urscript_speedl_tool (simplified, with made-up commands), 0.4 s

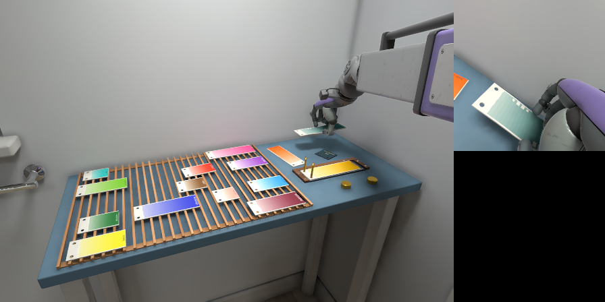R 287 341 799, 0 100 0, -24 0 97, 18, tips 17 22 104, 16 76 106, 7 35 82, -8 30 75, -18 32 67. Base. Camera 396, 0 45 89, 100 1 0

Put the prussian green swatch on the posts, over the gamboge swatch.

speedl(in_tool([0.049, -0.200, -0.036, 0.01, -0.01, -0.12]), a=5)
rq_move(210)
set_thumb([0.000, 0.000, 0.000])
set_index([0.000, 0.000, 0.000])
set_middle([0.000, 0.000, 0.000])
set_ring([0.000, 0.000, 0.000])
set_little([0.000, 0.000, 0.000])
set_base([0.000, 0.000, 0.000])
